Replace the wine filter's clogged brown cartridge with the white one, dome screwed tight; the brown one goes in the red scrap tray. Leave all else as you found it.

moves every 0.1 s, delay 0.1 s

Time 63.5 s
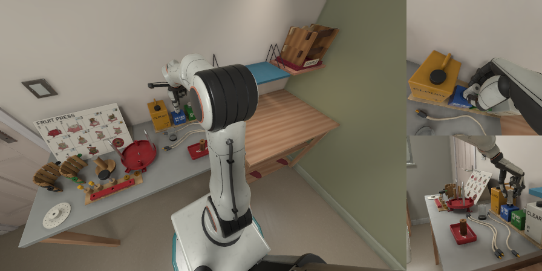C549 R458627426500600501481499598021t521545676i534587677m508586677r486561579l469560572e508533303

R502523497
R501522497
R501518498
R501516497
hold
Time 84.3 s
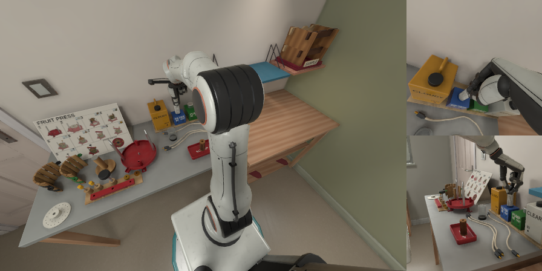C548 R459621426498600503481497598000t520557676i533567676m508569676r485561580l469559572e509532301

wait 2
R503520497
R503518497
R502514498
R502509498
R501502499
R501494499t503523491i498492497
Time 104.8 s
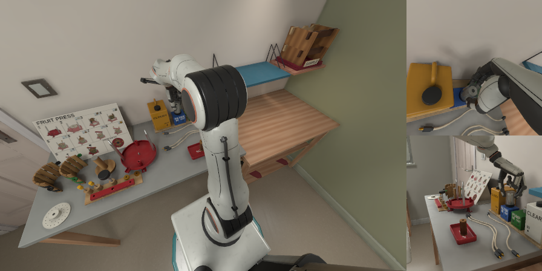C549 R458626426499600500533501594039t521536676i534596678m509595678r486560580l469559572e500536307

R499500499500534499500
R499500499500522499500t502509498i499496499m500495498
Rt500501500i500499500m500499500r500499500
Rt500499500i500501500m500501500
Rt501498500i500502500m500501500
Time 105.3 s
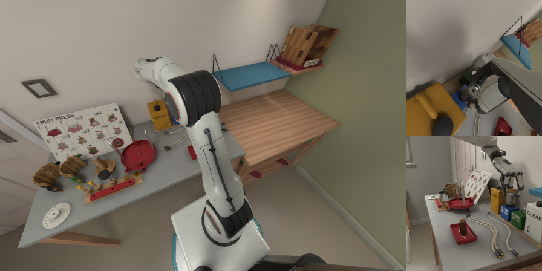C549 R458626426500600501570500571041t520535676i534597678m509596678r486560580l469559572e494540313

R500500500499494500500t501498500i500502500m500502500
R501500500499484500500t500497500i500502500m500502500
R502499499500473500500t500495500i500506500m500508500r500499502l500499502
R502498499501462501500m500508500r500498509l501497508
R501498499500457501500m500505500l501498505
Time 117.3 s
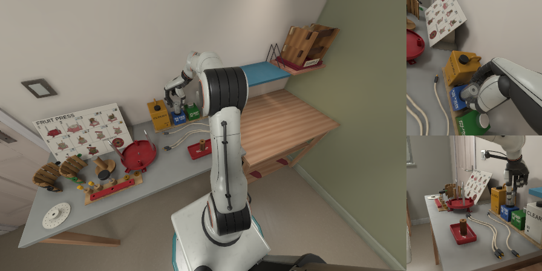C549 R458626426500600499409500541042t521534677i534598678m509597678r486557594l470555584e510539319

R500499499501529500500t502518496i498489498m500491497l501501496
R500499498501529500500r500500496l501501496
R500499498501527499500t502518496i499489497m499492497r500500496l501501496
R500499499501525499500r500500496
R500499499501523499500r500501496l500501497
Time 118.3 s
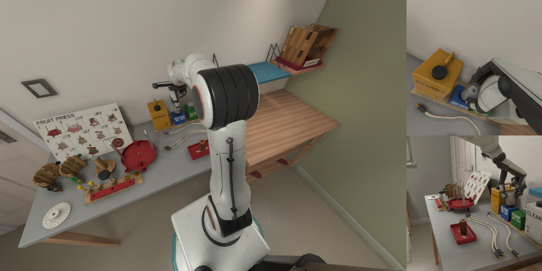C549 R458626426499600499476500597039t521535676i534596678m508595678r486558582l469558574e508533303

R500500498500523499500r500502498l500501498
R500500499500527499500
R500500499500530499500
R500500499500536498500r499502499
R500500499500540498500
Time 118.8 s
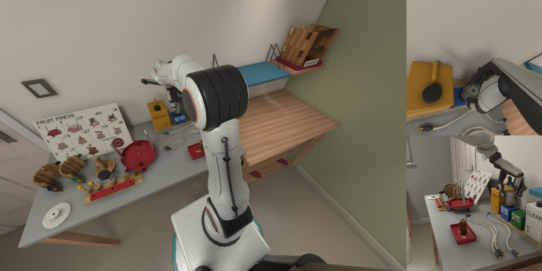C549 R458626426499600500531500595039t521536676i534596678m508595678r486560580l469559572e502535306

R499500499500538498500
R499500499499531498500
R500500499499519499500t501509498i499495499m500496499
R500500499499507499500t501500500i500499500m500499500
Rt501499500i500501500m500501500
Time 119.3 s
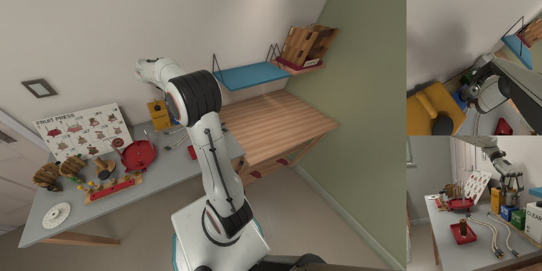C549 R458626426500600501570500571040t520535676i534596679m508596678r485561579l469559572e494540313

R500500499499499500500t501499500i500502500m500502500
R500500499500494500500t501498500i500502500m500502500
R501499499500485500500t500497500i500502500m500502500
R502499500500473500500t500494500i500507500m500507500r500498505l501498505
R502498500500462501500l500498504
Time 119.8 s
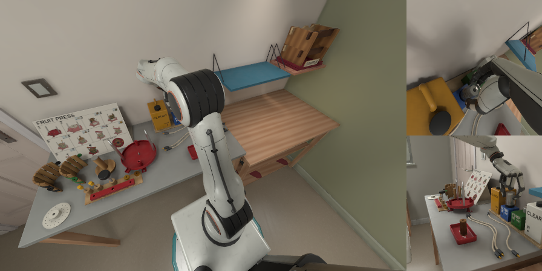C549 R458627426501600499552500586049t521531676i534601679m508600678r485560580l469559573e498538310

R502498499500459501500r501497510l500497508
R502498499501463501500m501501500r501499506l500499505
R501498499501468502500r500500505l501500505
R501498500501473502500r499500503l501500502
R502497500501477502500r499500503l501500502
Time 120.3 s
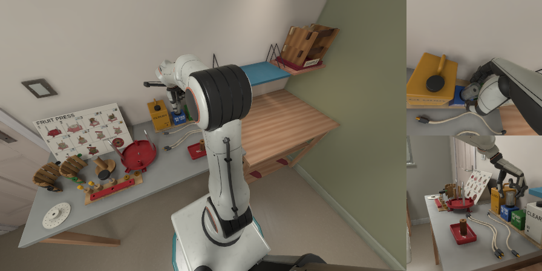C549 R458627426501600499487501599056t521528676i534605679m509605678r486558590l469557581e507533303

R502498500501479502500l500500502
R501498500501480502500r500499502l500500502
R501498500500481501500
R501499500500480501500l501499501
R501499500500479501500l501499501
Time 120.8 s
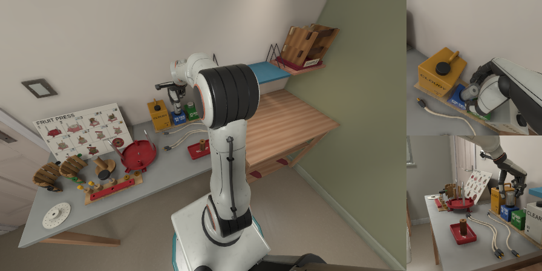C549 R458627426501600500450500587056t521527676i534605679m509605678r486557593l469556584e509533305

R502499499499479501500
R501498499499477501500
R501498500500473502500
R501498500500471502500
R501499500499472501500t500505500i500493499m500495500
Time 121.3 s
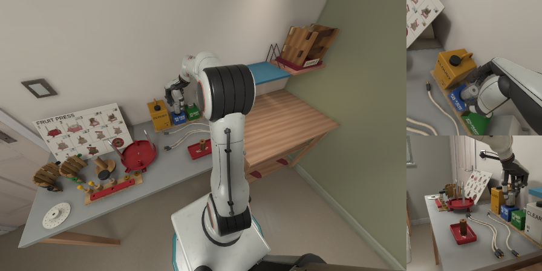C549 R458627426501600501416500554056t521527676i534605679m509605678r486557594l470555585e510537314

R501499500499476501500
R500499499499484501500t500505500i500494500m500494500
R501499499499493501500t500504500i500496500m500494500
Rt500504500i500495500m500494500
R501499500500500500500t500504500i500499500m500499500
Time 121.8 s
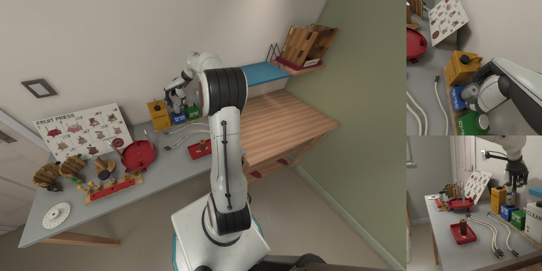C549 R458627426500600500405500531042t521534677i534597678m509597679r486557594l470555585e510541321

Rt501500500i499499500m500498499
R501499499500501500500t501510498i499494499m499494498r500500498l500500499
R501499499500502500500t502523494i498487497m499487496r500500496l501500496
R501499499500506500500t503536489i498481495m499481493r500500496l501501496
R501499499500512500500t503536488i497481494r500500496l501501496
R500499499500519500500t503537488i497479494m499480493r500500496l501501496
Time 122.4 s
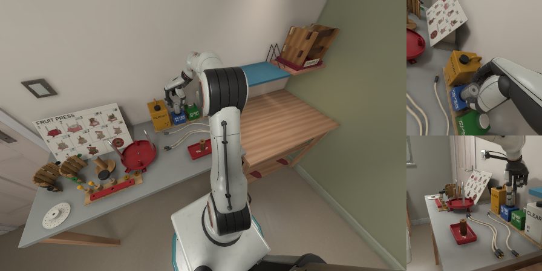C549 R458627426500600500407500538038t521537676i534596678m509595678r486557590l470556581e510539319

R500499499500525500500r500501496
R500499499501526500500r500501496l501501497
R500499499501523499500r500501496l500501497
R501499499500519499500
R501500499500517499500i497481494r500501496l500501497
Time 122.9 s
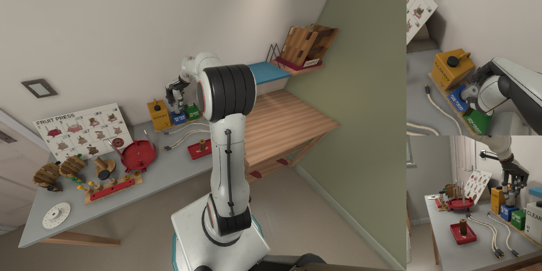C549 R458627426500600499432500573037t520536676i534595678m508595678r486558584l470558575e510535309

R501500499501518499500
R501500499501518499500
R501500499500518500500t506538487r499502499l500501499
R501500499500518500500
R502500499500519499500
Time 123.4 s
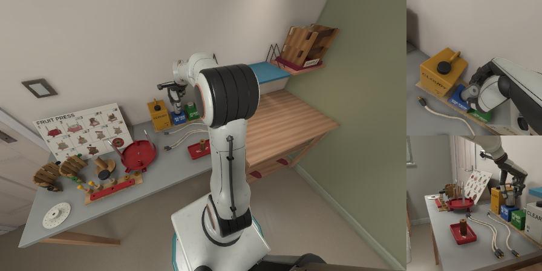C549 R458627426499600500460500592037t518537676i534595678m508595678r486559580l469559573e509533304

R501500499500518499500r500502499
R502500499500518499500
R502500500500519499500t512538488m499479492
R502500500500518499500
R503500500500513500500t518537488
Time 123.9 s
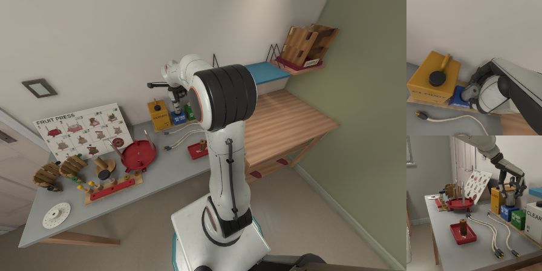C549 R458627426500600500491500600036t511538675i535593677m508596679r486561579l469559572e507533303

R502499499499509500500
R501499499499508499500t519538488
R501500499500508499500
R501500499500508500500t521538488i496481495
R501499499500508500500
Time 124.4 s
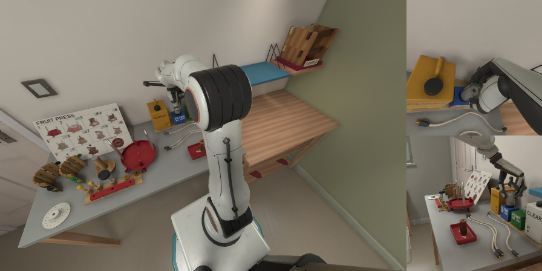C549 R458627426500600500505500600035t511538675i535594678m508594678r486561579l469559572e505533303

R500500499500508500500t523538487i496480494m500482492
R499500499500508499500
R499500499499508499500
R498499499499508500500t524538487i495479493m499484494
R497499499500508500500
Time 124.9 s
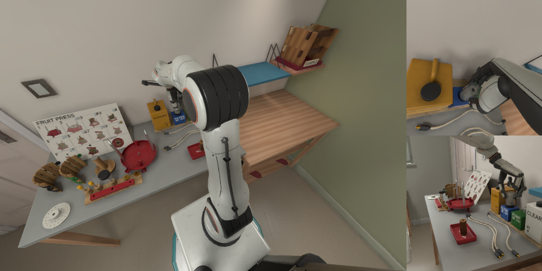C549 R459627426500600500516500599034t513538675i535595678m509591677r486561579l469559572e504534304

R496499499500510500500t525538487i495478493
R496499499500515500500
R496499500500516500500
R494499500500513500500t511535488i496480494
R495499500500509500500
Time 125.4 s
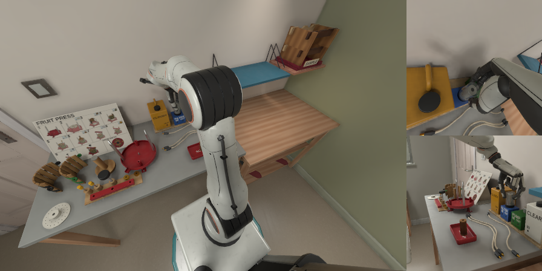C549 R459627426500600500536500593033t513538676i535595678m507589676r486561579l469559572e501535307

R495499500500508500500
R496499499500508500500
R497499499500507500500t516534489i496481494m501485493
R497499499499509500500
R497499500499513500500t518534489
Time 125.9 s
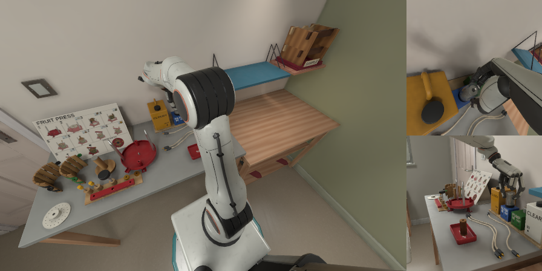C549 R459627426500600501548499588031t508540674i535595678m508590676r486561579l469559572e498537309

R496499500499517501500
R495499499499518501500t521534490m499485494
R495498499500515500500
R495498499500509500500t525533490m499484494
hold
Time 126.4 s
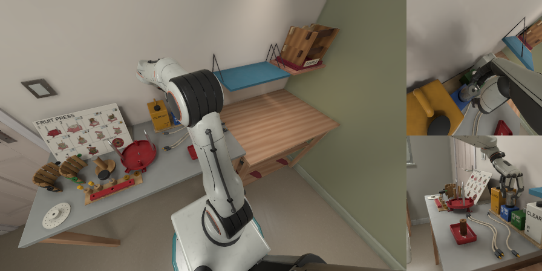C549 R459627426500600501569499572028t504543673i535594678m508590676r486561579l469559572e494540313

Rt527531491
hold
R500499499500500500500t528532490i496481494
hold
hold
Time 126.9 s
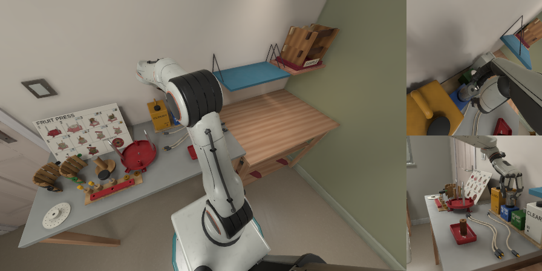C549 R460627425501600501569499572026t509543674i534594678m508585675r486561579l469559572e495540313

Rt524532489m499491496
Rt519531491m499492496
R494499503t512515497i498491498m500496498
R492498503500501501500t500499500i500499500m501500500
R492498503t501499500i500501500m501501500
Rt502498500i500501500m501501500
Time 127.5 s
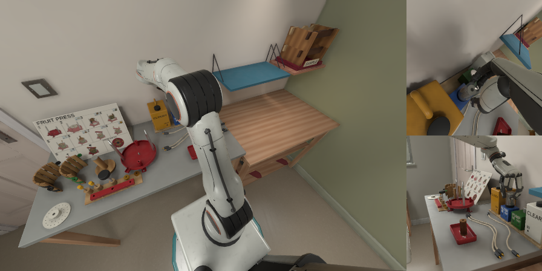C549 R459627425500600500570499571029t506541674i534596678m508587676r486561579l469559572e494540313

R494499502499499500500t503498500i500502499m500501499
Rt504498500i500503499m500501499
R496499501500492501500t509491502i500509500m501511501r500499502l500500503
R497498500501483501500t513488502i500511500m502515501r500497509l501497507
R499498500500472501500t515488502i500506501m502515501r500498506l500498505
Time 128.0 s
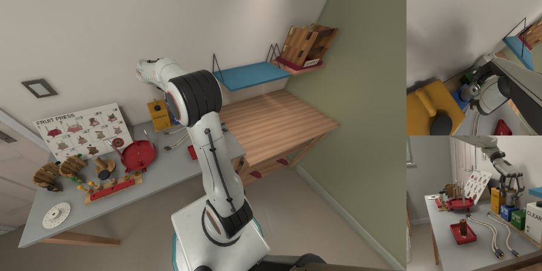C549 R458627426500600500561500579050t515531676i534605678m509600677r486559583l469558575e496539312

R501499499500462501500t507496501i499500500m500507501r500496506l501497507
R501498499500459501500t501501501m500500501r500497505l501499506
R501498499501463501500l501498504
R501498499501468502500t499502500m500498500r500500503l501500502
R502498499501472502500r500501502l501500501
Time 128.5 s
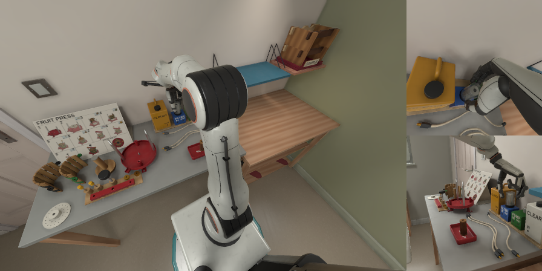C549 R458627426501600499497501600057t521528677i533605678m509606678r486555591l470555583e506533304

R502497500501476502500
R501497500501478502500r500501502l500500501
R501498500501482501500t500505500i500496500m500495500
R501498500500486501500
R501499500500491501500t500505500i500496500m500495500
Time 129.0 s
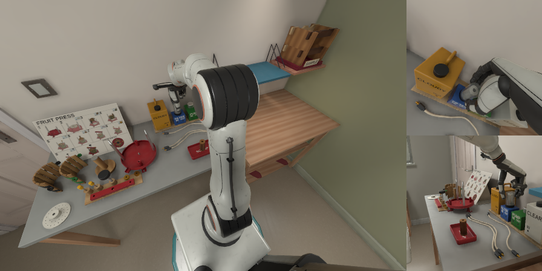C549 R458627426501600500461500592049t521532677i533602678m509602678r486557594l470555585e509533304

R501499500t500504500i500496500m500495500
R500499499500499501500t500504500i500496500m500495500
Rt500499500i500496500m500495500
Ri500496500m499500500
R501499499500501500500
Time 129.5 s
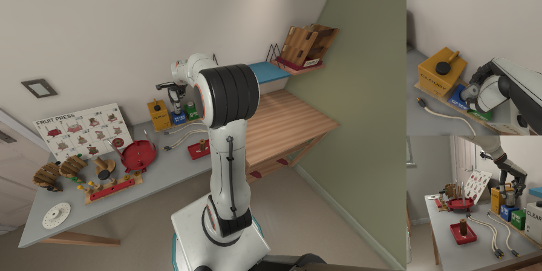C549 R458627426500600500457500590043t521533677i533597678m509597678r486557594l470555585e509533304

R501499499500502500500t501507499i500499500m500497499
R501499499500506500500t502521495i499492498m500490497r500501497l501500497
R501499499500512500500t503534490i498485496m500483494r500500496l501501496
R500499499500516500500t504538488i498482495m499481493r500500496
R500499499500518500500r500500496l501501496
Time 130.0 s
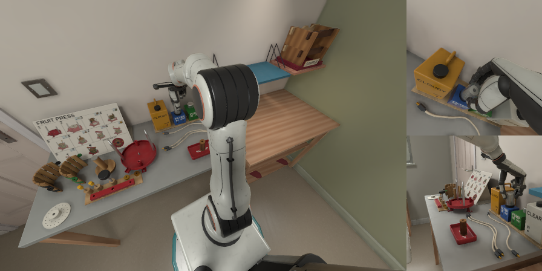C549 R458627426499600500472500596038t517536676i534595678m509596678r486557590l470556581e508533303

R501499499500518499500t509538488m499480493r500500496
R502499499500518499500t512537488r500500496l501501497
R502499500500518499500t515537488i496484495r499501496l500501497
R501499499500518499500
R500499499500517499500t518537488i496483495r499501496l500501497
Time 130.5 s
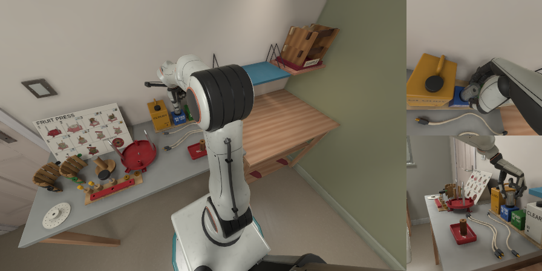C549 R458627426500600500507500600035t510538675i535594677m509595678r486558584l470558576e506533303

R500499499500513500500
R500499499499509500500t522537488m499481492r500501497l500501497
R500499499499507499500
R499499499500508499500t524537488r500502498l500501498
R497498499500508500500i495481494m499485494
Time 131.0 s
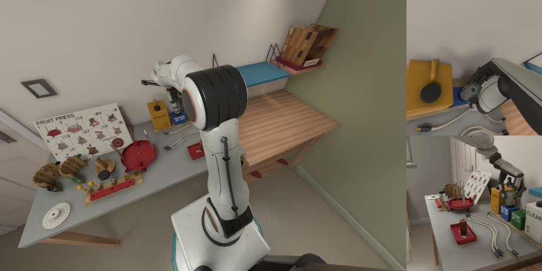C549 R459627426500600500519500598034t512538675i535595678m509592677r486559580l469559573e503534304

R497498500500507500500t523538487r499502499
R496499500500507500500
R496499499500507501500t525538487
R496499499500508501500
R496499499500508500500t526538487i497480494r500501500
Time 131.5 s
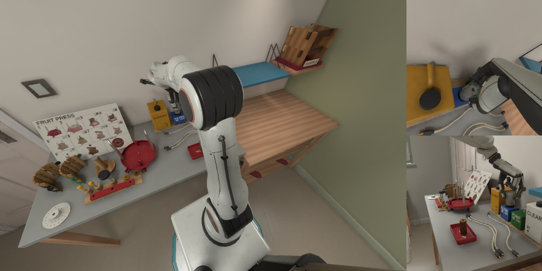C549 R459627426500600500530500595034t514538676i534596678m508591676r485560579l469560572e502535305

R496499500500507500500
R496499500500507500500
R496499500499508500500t526538486m500487495
R495499500499508501500
R495499500500508501500i495479493
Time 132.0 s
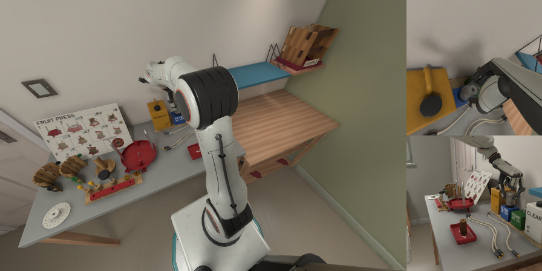C549 R459627426501600500540500592033t514538676i535596678m508590676r486561579l469560572e500536307

R495499500500508501500
R494498501500508500500t510536488i497483495m500488495
R494498501500508500500
R494499501500507501500
R495498501500507501500
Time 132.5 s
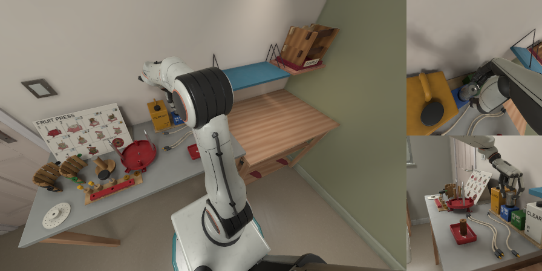C549 R459627426500600500551499586032t510540675i534595678m508590676r486561579l469560572e498537309

R495498501500506501500
R495498500500506500500
R495498500499506500500t517534489m500486494
R495498500499508501500
R496498500500513501500t520533490i497483495
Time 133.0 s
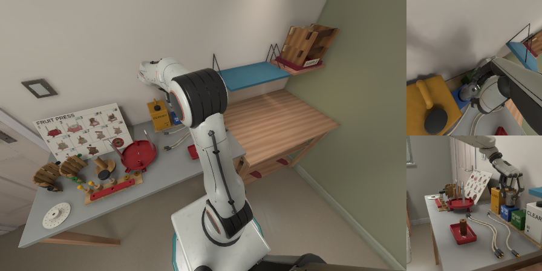C549 R459627426501600500561499579031t507541674i534595677m508591676r486561579l469560572e496539311

R496498500500514501500
Rt523533490
hold
Rt525532490
R495498501
R500499500500500500500t526533490i497483495
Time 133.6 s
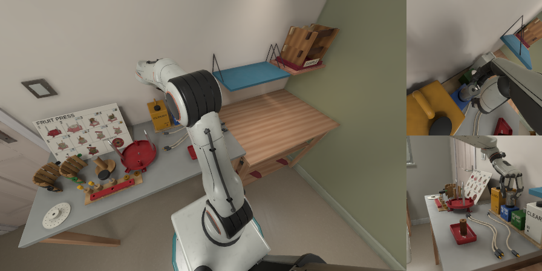C549 R459627426501600501570499572029t506542674i534595677m508589676r486561579l469560572e494540313

hold
R498499501
Rt523533489i497482495m500492497
Rt518532490i497483495
R495499503t511515497i498492498m500496499
R493498503499501501500t500499500i500500499m500500499
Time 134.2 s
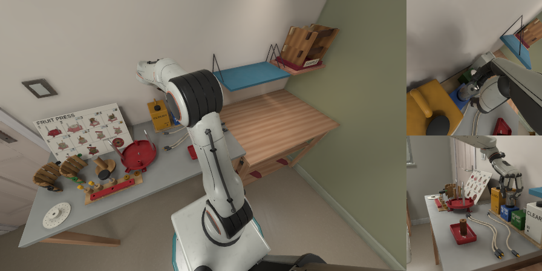C549 R460627425501600501569499572028t509542674i534595678m508586675r486561579l469560572e494540313

R492498503i500501500m500501500
Rt502498500i500501500m500501499
Rt503499500i500502500m500501499
R496499501500498501500t503498500i500503500m500501499
R497499501500492501500t508491501i500510500m501510501r501499502l499499502
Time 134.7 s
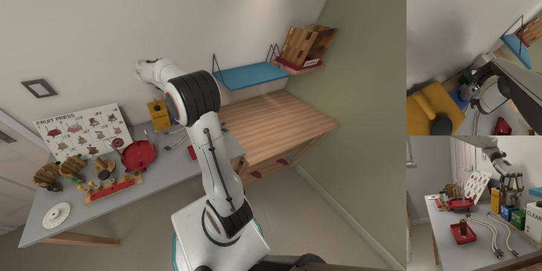C549 R459627426501600500570500571036t508537674i534598677m507592676r486561579l469560572e494540314

R498499500500484501500t512488502m502514502r501497509l500497507
R499499499500473501500t515489502i500505501m502514502r500498506l500498505
R501499499500462501500t507497501i500499500m501506501r499499504l502498507
R502498498500459501500t501501500m500500501r500498505l501500504
R502498498500462501500t498503500r500497505
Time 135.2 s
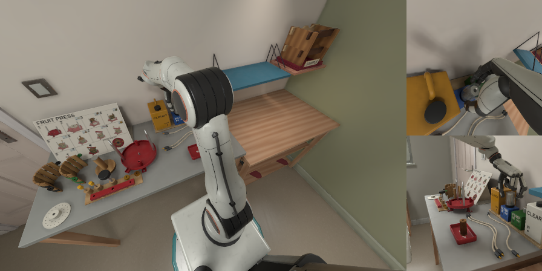C549 R458627426501600499529501596060t523526677i534606678m509607678r486558587l469557580e503535306

R501498499501468502500t499502500r500498504l500500502
R501499500501472502500r500500503l500500502
R501498500501476502500r500501502
R501498500501479502500r500501502l501499501
R501498499500482501500t500504500i500496500m500494499l501499502
